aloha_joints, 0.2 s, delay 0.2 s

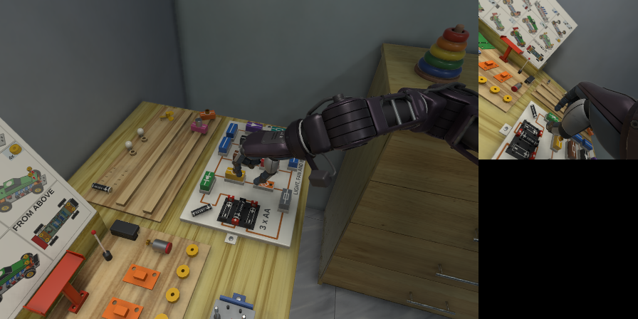R joints 75 57 -67 118 46 -71 55, 546 -175 167, 25 3 -97, 96 11 25, 13, tips 13 22 104, 13 57 106, 6 37 62, -8 34 56, -18 33 50. Torso joints 567. Base. Camera 409 167 568, 30 -65 -70, -90 -43 2
[1.308, 0.997, -1.173, 2.066, 0.809, -1.241, 0.963, 0.16, 0.013, 0.022, 0.104, 0.013, 0.057, 0.106, 0.006, 0.037, 0.062, -0.008, 0.034, 0.056, -0.018, 0.033, 0.050, 0.567, 0.000, 0.000, 0.000]

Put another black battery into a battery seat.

[1.284, 0.907, -1.196, 1.959, 0.742, -1.293, 1.105, 0.15, 0.013, 0.022, 0.104, 0.013, 0.057, 0.106, 0.005, 0.037, 0.061, -0.008, 0.034, 0.056, -0.018, 0.033, 0.051, 0.567, 0.000, 0.000, 0.000]
